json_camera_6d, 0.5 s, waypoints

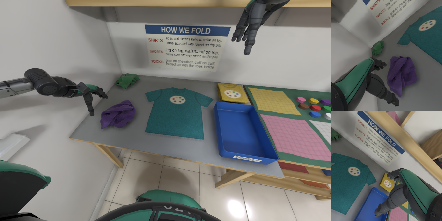R 236 -210 345, 1 67 74, 15 -73 66, 96, tips 15 -12 123, 21 106 124, 4 106 125, -13 107 122, -28 104 102. L -321 -29 531, 2 66 75, -14 74 -66, 96, tips 15 12 123, 21 -106 124, 4 -106 125, -13 -107 122, -28 -104 102. Base. Head 9 43. Camera 555, -1 -67 -74
{"right": {"position": [0.236, -0.210, 0.345], "rotation": [-0.989, -0.103, 0.111, 0.151, -0.734, 0.662], "gripper": 0.096, "thumb": [0.015, -0.012, 0.123], "index": [0.021, 0.106, 0.124], "middle": [0.004, 0.106, 0.125], "ring": [-0.013, 0.107, 0.122], "little": [-0.028, 0.104, 0.102]}, "left": {"position": [-0.321, -0.029, 0.531], "rotation": [0.990, 0.093, -0.110, -0.142, 0.741, -0.656], "gripper": 0.096, "thumb": [0.015, 0.012, 0.123], "index": [0.021, -0.106, 0.124], "middle": [0.004, -0.106, 0.125], "ring": [-0.013, -0.107, 0.122], "little": [-0.028, -0.104, 0.102]}, "base": [0.000, 0.000, 0.000], "head": [0.151, 0.751]}

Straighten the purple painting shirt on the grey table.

{"right": {"position": [0.236, -0.210, 0.345], "rotation": [-0.989, -0.103, 0.111, 0.151, -0.734, 0.663], "gripper": 0.096, "thumb": [0.015, -0.012, 0.123], "index": [0.021, 0.106, 0.124], "middle": [0.004, 0.106, 0.125], "ring": [-0.013, 0.107, 0.122], "little": [-0.028, 0.104, 0.102]}, "left": {"position": [-0.286, -0.026, 0.659], "rotation": [0.841, 0.393, -0.373, -0.542, 0.629, -0.557], "gripper": 0.096, "thumb": [0.015, 0.012, 0.123], "index": [0.021, -0.106, 0.124], "middle": [0.004, -0.106, 0.125], "ring": [-0.013, -0.107, 0.122], "little": [-0.028, -0.104, 0.102]}, "base": [0.000, 0.000, 0.000], "head": [0.149, 0.750]}
